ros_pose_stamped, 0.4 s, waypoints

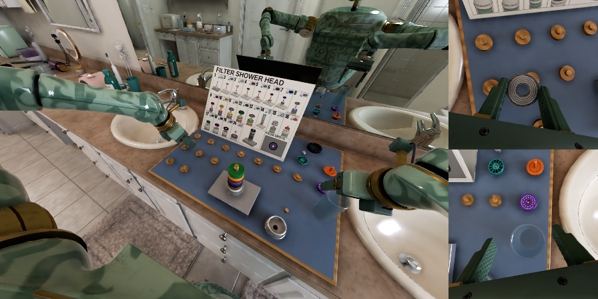R 463 -162 145, 47 7 -88, 15 -99 0, 80. L 507 347 90, 41 -24 -88, -48 -88 1, 44. Base. Camera 157 34 493, 64 29 -71, 42 -91 0
right_pose: {position: {x: 0.4631, y: -0.1618, z: 0.1449}, orientation: {x: -0.967, y: -0.072, z: -0.244, w: 0.017}}
right_gripper: {position: 0.0803}
left_pose: {position: {x: 0.5070, y: 0.3467, z: 0.0902}, orientation: {x: 0.939, y: -0.240, z: 0.238, w: 0.067}}
left_gripper: {position: 0.0439}
base: {forward: 0.0000, left: 0.0000, turn_left: 0.000}

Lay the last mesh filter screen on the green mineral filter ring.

right_pose: {position: {x: 0.4630, y: -0.1620, z: 0.1450}, orientation: {x: -0.967, y: -0.072, z: -0.244, w: 0.017}}
left_pose: {position: {x: 0.4582, y: 0.2227, z: 0.1677}, orientation: {x: 0.879, y: -0.408, z: 0.218, w: 0.110}}
left_gripper: {position: 0.0413}
base: {forward: 0.0000, left: 0.0001, turn_left: 0.000}
